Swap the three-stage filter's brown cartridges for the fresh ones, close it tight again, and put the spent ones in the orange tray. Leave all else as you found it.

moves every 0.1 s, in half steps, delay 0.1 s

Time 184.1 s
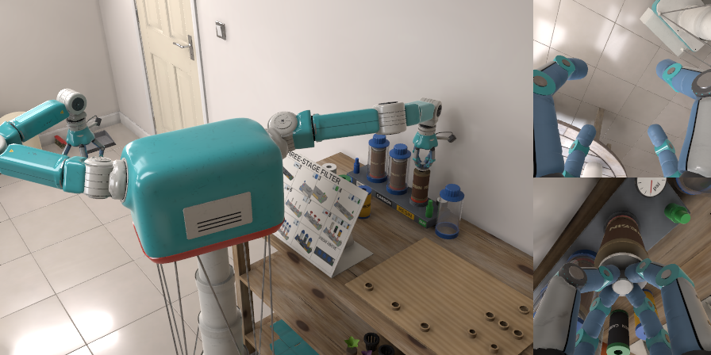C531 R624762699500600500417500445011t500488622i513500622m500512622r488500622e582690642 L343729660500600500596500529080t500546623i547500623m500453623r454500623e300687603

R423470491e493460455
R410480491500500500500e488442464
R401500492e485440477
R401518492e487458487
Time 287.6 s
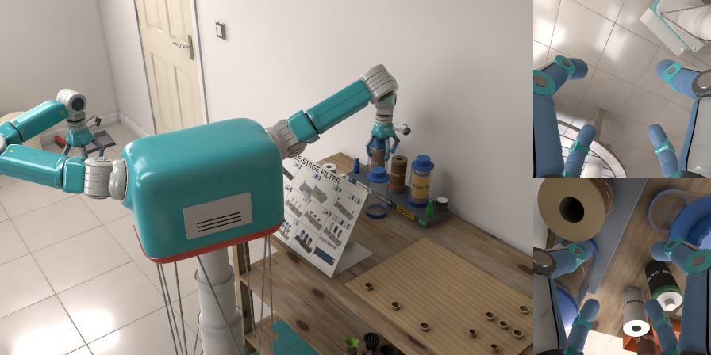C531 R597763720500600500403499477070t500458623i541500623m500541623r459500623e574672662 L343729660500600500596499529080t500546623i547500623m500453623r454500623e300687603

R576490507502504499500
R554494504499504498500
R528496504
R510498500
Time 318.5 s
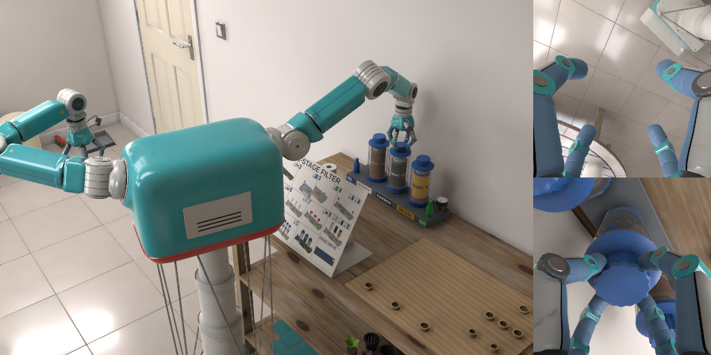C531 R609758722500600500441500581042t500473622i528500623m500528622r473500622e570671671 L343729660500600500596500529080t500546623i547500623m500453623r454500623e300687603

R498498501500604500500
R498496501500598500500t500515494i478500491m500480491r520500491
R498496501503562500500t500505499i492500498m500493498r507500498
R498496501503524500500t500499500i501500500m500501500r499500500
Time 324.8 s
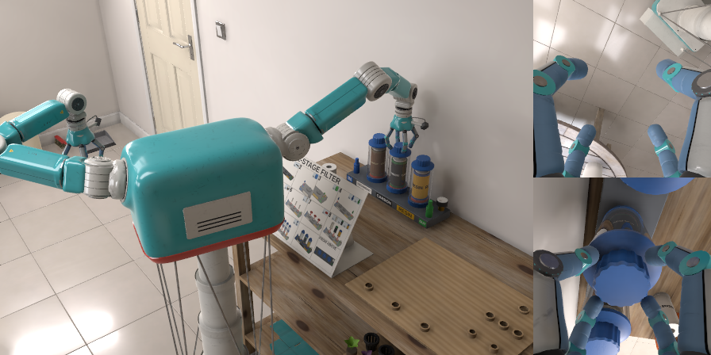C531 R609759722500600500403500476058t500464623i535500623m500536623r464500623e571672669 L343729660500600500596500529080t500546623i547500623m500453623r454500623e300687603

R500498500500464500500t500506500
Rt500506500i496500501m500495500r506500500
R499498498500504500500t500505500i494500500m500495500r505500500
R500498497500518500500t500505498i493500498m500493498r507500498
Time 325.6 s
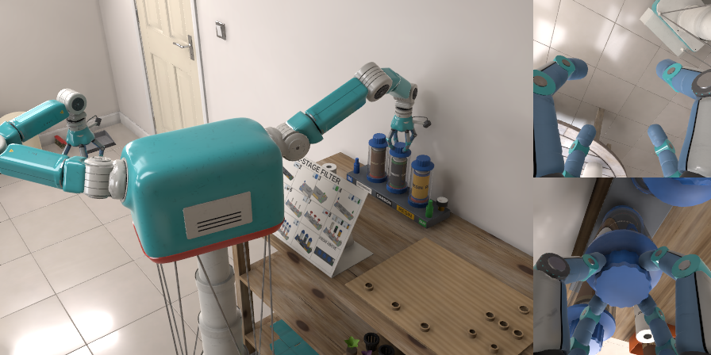C531 R609759722500600500401500488042t500473623i528500623m500528622r473500623e571672669 L343729660500600500596500529080t500546623i547500623m500453623r454500623e300687603

R499496498500604500500t500518492i475500488m500475488r526500487
R499496498501604502500i476500489m500476489r525500488
R499496498501604502500
R499496498500604500500t500517493m500477490r524500489
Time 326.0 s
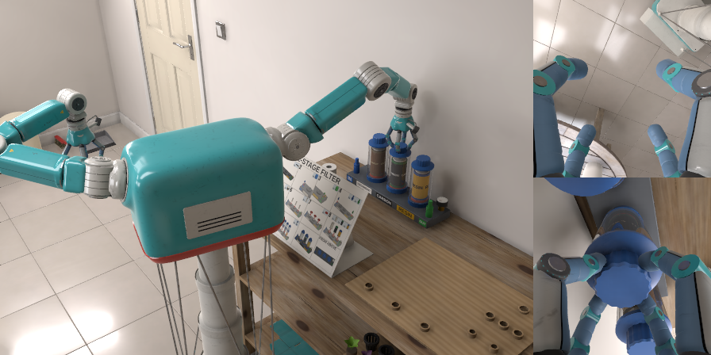C531 R609759722500600500420500560042t500473623i528500623m500528622r473500623e571672670 L343729660500600500596500529080t500546623i547500623m500453623r454500623e300687603

R499496498500604500500
R499496498501604502500
R500496500501604502500
R500496500501582502500t500509497i488500496m500488496r513500495
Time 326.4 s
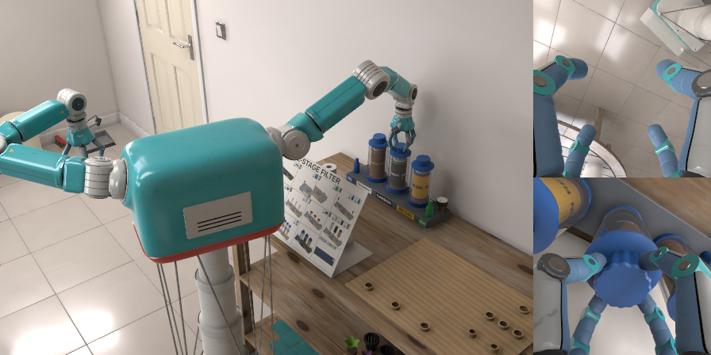C531 R609759722500600500487500599042t500473623i528500623m500528622r473500623e570672671 L343729660500600500596500529080t500546623i547500623m500453623r454500623e300687603

R497496500502540499500t500501500i499500500m500499500r500500501
Rt500498500i501500500m500501500r499500500
R500498500500498500500t500497500i502500500m500502500r498500500
R500498500500474500500t500497500i504500500m500503500r497500500
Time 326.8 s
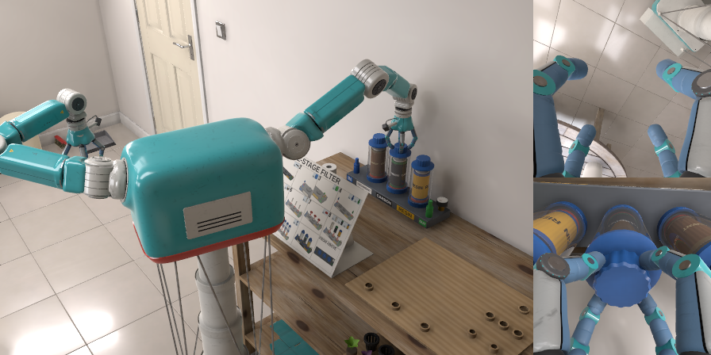C531 R609759722501600500514500599046t500470623i530500623m500530623r470500624e569671672 L343729660500600500596500529080t500546623i547500623m500453623r454500623e300687603

R500498500500436500500t500495500i506500500m500505500r494500500
R502498499500412500500i505500500
R502498496500406500500
R500498497500404500500m500502500
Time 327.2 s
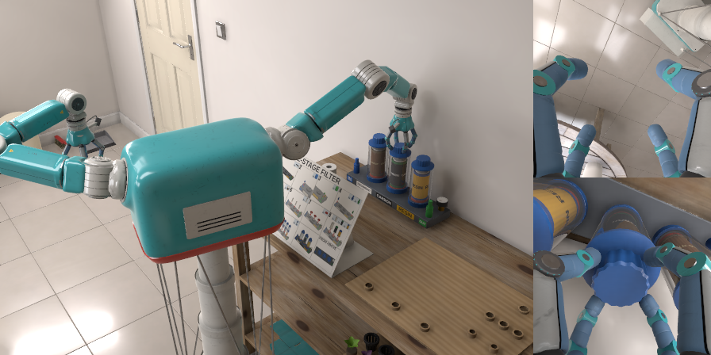C531 R609759722500600500465500594055t500465623i535500623m500534623r465500624e570672671 L343729660500600500596500529080t500546623i547500623m500453623r454500623e300687603

R499498498499404498500t500499500
R500498500499404498500
R502498499499404498500
R502498499500404500500
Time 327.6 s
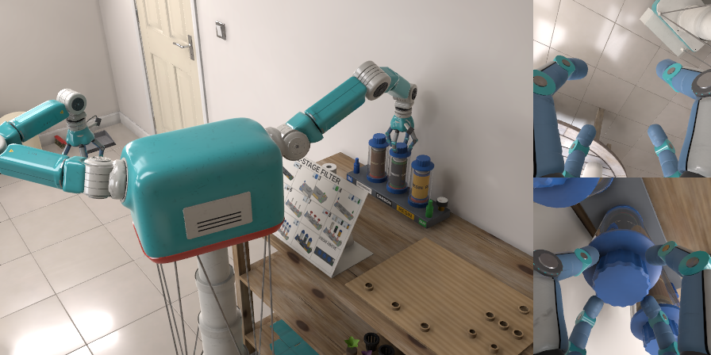C531 R609759722500600500412500547057t500464623i536500623m500535623r464500624e571672670 L343729660500600500596500529080t500546623i547500623m500453623r454500623e300687603

R500498497500406500500
R499498498500404500500
R500498500499404498500
R502498499499426498500t500505500i495500500m500495500r506500500
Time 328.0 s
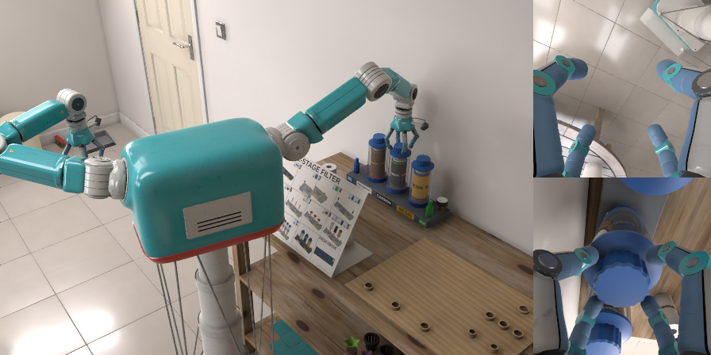C531 R609759722500600500403500477058t500464623i536500623m500535623r464500624e572673669 L343729660500600500596500529080t500546623i547500623m500453623r454500623e300687603

R502498499500462500500
R500498497500492500500t500505500i495500500m500495500r506500499
R499498498500504500500t500505500i495500500m500495500r505500499
R500498500500506500500t500503499i495500499m500495499r506500498
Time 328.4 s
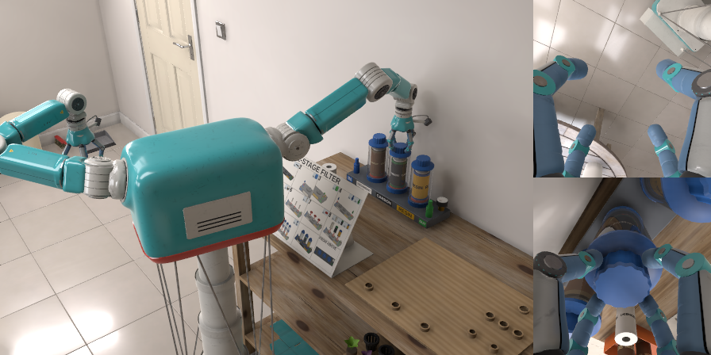C531 R609759722500600500411500454047t500470623i531500623m500530623r470500623e572673669 L343729660500600500596500529080t500546623i547500623m500453623r454500623e300687603

Rt500514495i479500492m500480492r522500492
Rt500525487i465500480m500466480r535500480
Rt500528484i462500475m500462476r539500475
Rt500526487i464500478m500465479r536500478
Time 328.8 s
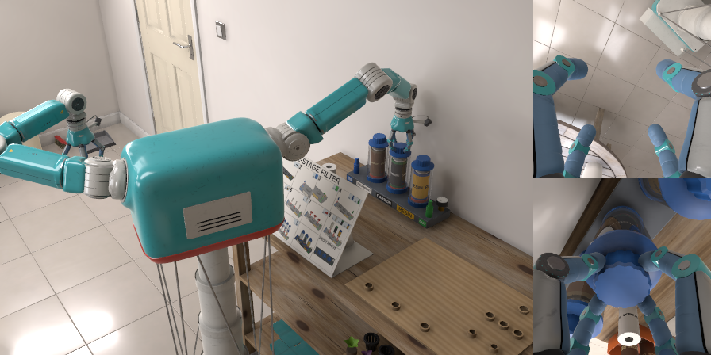C531 R609759722500600500410500456041t500473622i527500622m500527622r473500622e572673669 L343729660500600500596500529080t500546623i547500623m500453623r454500623e300687603

R500494500500512500500t500524488i466500480m500467481r534500480
R500494500500536500500i466500481
R499496498502562499500t500523488
R499496498503586500500
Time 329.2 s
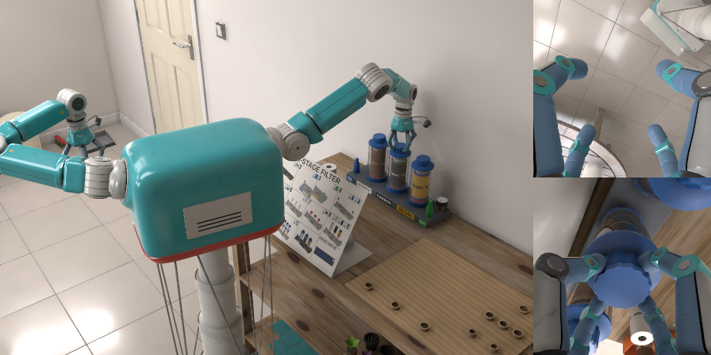C531 R609760722501600500402500480041t500473622i527500622m500527622r473500622e571672669 L343729660500600500596500529080t500546623i547500623m500453623r454500623e300687603

R500496500501600502500
R500496500501604502500
R499496498500604500500
R499496498500602500500
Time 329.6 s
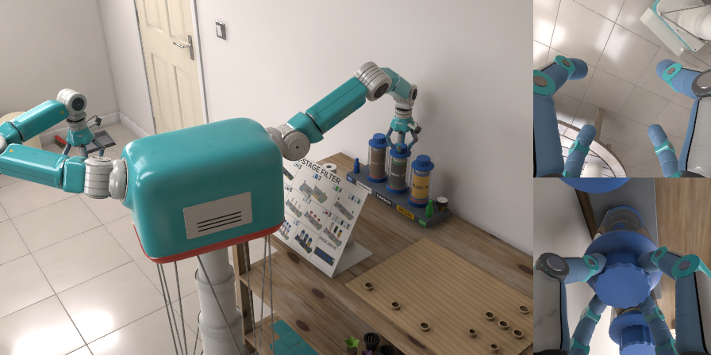C531 R609760722500600500416500554041t500473622i527500622m500527622r473500622e571672670 L343729660500600500596500529080t500546623i547500623m500453623r454500623e300687603

R500496500501602502500
R499494498501604502500
R499494498501604502500
R500496500500604500500
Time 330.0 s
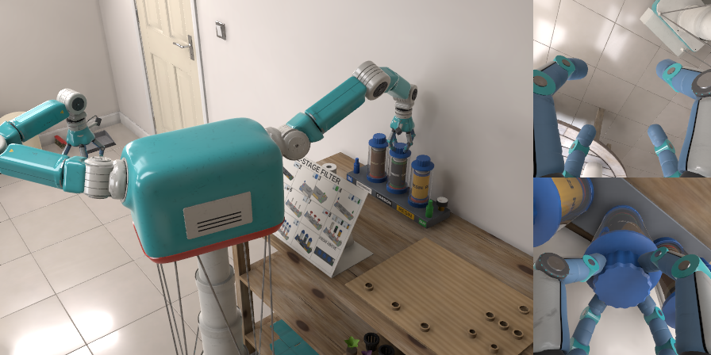C531 R609760722500600500478500598041t500473622i527500622m500527622r473500622e570672671 L343729660500600500596500529080t500546623i547500623m500453623r454500623e300687603

R500494500500580500500t500512495i481500492m500482492r519500492
R499494498503540500500t500501500i499500500m500499500r501500500
Rt500499500i501500500m500501500r499500500
R500496500500496500500t500498500i502500500m500502500r498500500
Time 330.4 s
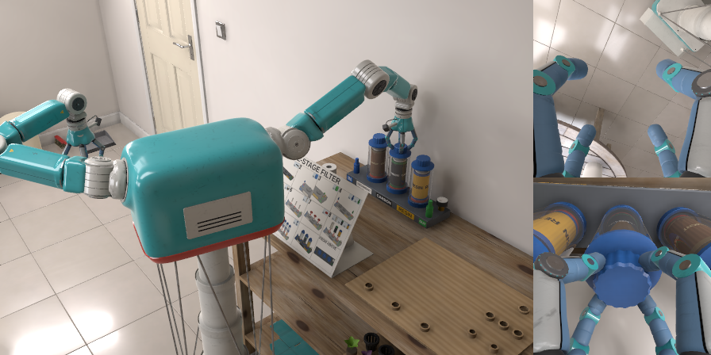C531 R609760722500600500515500599044t500471622i529500623m500529623r471500623e569671672 L343729660500600500596500529080t500546623i547500623m500453623r454500623e300687603

R500496500500472500500t500497500i503500500m500503500r497500500
R499498498500438500500t500495500i505500500m500505500r495500500
R499498498499414498500t500495500i505500500r495500500
R500500497499406498500m500504500
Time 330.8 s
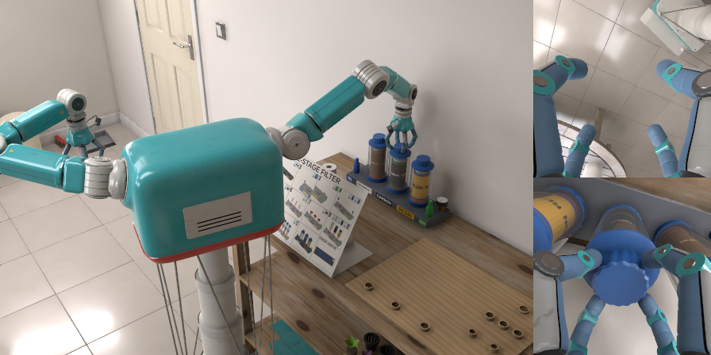C531 R609759722500600500474500597054t500466622i533500623m500533623r467500623e570671671 L343729660500600500596500529080t500546623i547500623m500453623r454500623e300687603

R502498499500404500500
R502498499500404500500
R502498499499406498500
R500498497499406498500
